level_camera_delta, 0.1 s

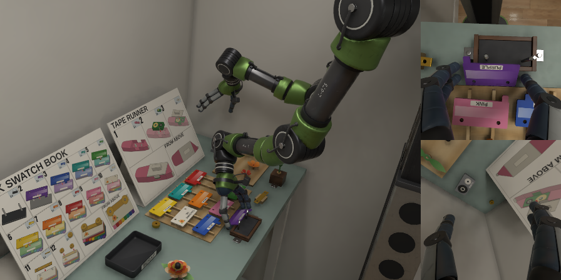R 83 643 1519, -37 90 23, -85 -22 -49, 126, tips 0 -75 146, 12 74 147, -12 74 147. L 165 833 1101, 40 89 -20, -51 3 -86, 107, tips 0 63 145, 12 -61 146, -12 -61 146. Base. Camera 1675, 4 46 89, 100 -9 0

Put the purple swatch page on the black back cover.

R500500500t500500500i500500500m500500500 L502503500500500500501t500500500i500500500m500500500 B500500500
